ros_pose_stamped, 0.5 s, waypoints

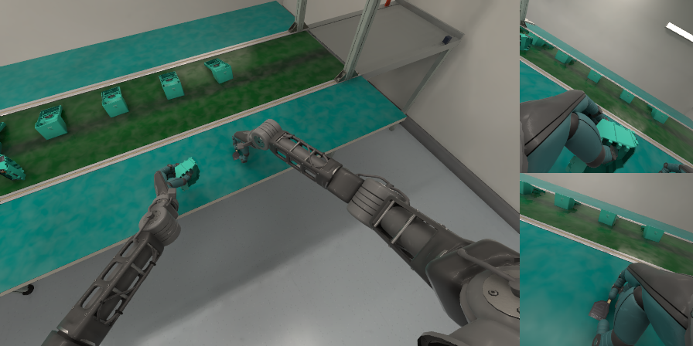R 690 -293 10, 3 28 -96, 98 -21 -3, 22, tips 17 21 107, 17 73 108, 7 44 74, -10 40 66. L 670 -88 118, 34 -82 -46, -92 -38 1, 19, tips 15 -29 124, 21 -62 125, 4 -64 125, -13 -68 121. Base. Camera 215 -41 745, 42 -31 -85, -60 -80 0
right_pose: {position: {x: 0.6895, y: -0.2929, z: 0.0105}, orientation: {x: -0.771, y: -0.621, z: -0.101, w: 0.102}}
right_gripper: {position: 0.0223}
right_thumb: {thumb_x: 0.0169, thumb_y: 0.0211, thumb_z: 0.1069}
right_index: {index_x: 0.0165, index_y: 0.0728, index_z: 0.1075}
right_middle: {middle_x: 0.0065, middle_y: 0.0439, middle_z: 0.0738}
right_ring: {ring_x: -0.0100, ring_y: 0.0399, ring_z: 0.0663}
left_pose: {position: {x: 0.6696, y: -0.0878, z: 0.1182}, orientation: {x: 0.712, y: -0.475, z: 0.429, w: 0.290}}
left_gripper: {position: 0.0195}
left_thumb: {thumb_x: 0.0153, thumb_y: -0.0285, thumb_z: 0.1242}
left_index: {index_x: 0.0208, index_y: -0.0619, index_z: 0.1250}
left_middle: {middle_x: 0.0039, middle_y: -0.0640, middle_z: 0.1249}
left_ring: {ring_x: -0.0135, ring_y: -0.0678, ring_z: 0.1206}
base: {forward: 0.0000, left: 0.0000, turn_left: 0.000}

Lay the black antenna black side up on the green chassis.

right_pose: {position: {x: 0.6926, y: -0.2922, z: -0.0005}, orientation: {x: -0.797, y: -0.587, z: -0.105, w: 0.098}}
right_gripper: {position: 0.0222}
right_thumb: {thumb_x: 0.0168, thumb_y: 0.0209, thumb_z: 0.1069}
right_index: {index_x: 0.0170, index_y: 0.0721, index_z: 0.1076}
right_middle: {middle_x: 0.0065, middle_y: 0.0439, middle_z: 0.0739}
right_ring: {ring_x: -0.0100, ring_y: 0.0399, ring_z: 0.0664}
left_pose: {position: {x: 0.6697, y: -0.0876, z: 0.1183}, orientation: {x: 0.712, y: -0.475, z: 0.429, w: 0.290}}
left_gripper: {position: 0.0046}
left_thumb: {thumb_x: 0.0167, thumb_y: -0.0466, thumb_z: 0.1191}
left_index: {index_x: 0.0201, index_y: -0.0499, index_z: 0.1209}
left_middle: {middle_x: 0.0043, middle_y: -0.0562, middle_z: 0.1213}
left_ring: {ring_x: -0.0135, ring_y: -0.0664, ring_z: 0.1201}
